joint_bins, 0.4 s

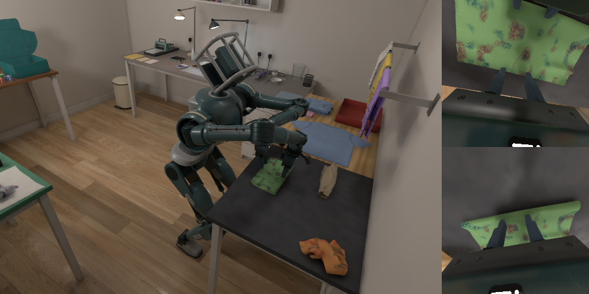R joints 112 3 -119 91 -61 65 74, 410 31 798, -8 0 -100, -1 -100 0, 40. L joints 89 22 -93 131 80 -90 109, 292 35 799, 13 0 -99, -1 -100 0, 40. Torso joints 248. Base. Camera 579 -985 1592, -38 73 -57, 86 50 6

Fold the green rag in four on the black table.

124 127 125 128 125 124 129 92 124 126 123 124 121 131 126 93 128 128 128 128
